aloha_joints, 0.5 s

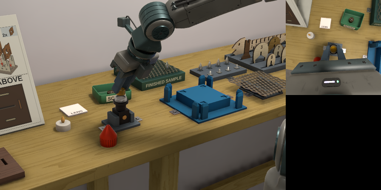R joints 52 44 90 121 -77 50 -118, 550 126 109, 50 13 -86, 24 -97 -1, 23. Torso joints 441. Camera -432 680 576, 78 -49 -40, -53 -85 1
[0.904, 0.761, 1.577, 2.111, -1.341, 0.864, -2.054, 0.21, 0.441]

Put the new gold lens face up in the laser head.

[0.892, 0.764, 1.550, 2.125, -1.368, 0.846, -2.029, 0.18, 0.441]
